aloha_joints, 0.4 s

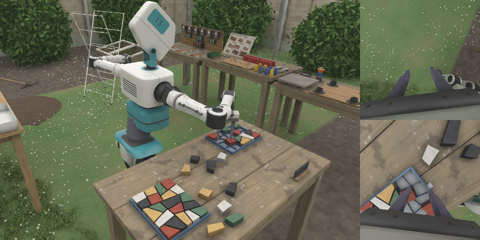R joints 65 88 -68 126 -92 88 -11, 328 -383 70, 0 0 -100, -75 66 0, 62. L joints 82 115 -88 101 -88 83 15, 222 625 70, 1 0 -100, 49 -87 0, 68. Torso joints 369. Base. Camera -665 -1284 873, 53 71 -47, 81 -59 1
[1.424, 2.012, -1.538, 1.759, -1.528, 1.456, 0.256, 0.53, 1.142, 1.542, -1.190, 2.202, -1.610, 1.536, -0.185, 0.48, 0.369, 0.000, 0.000, 0.000]

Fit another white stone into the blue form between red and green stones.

[1.424, 2.011, -1.539, 1.759, -1.529, 1.455, 0.257, 0.53, 1.154, 1.924, -1.321, 2.277, -1.553, 1.369, -0.246, 0.48, 0.369, 0.000, 0.000, 0.000]
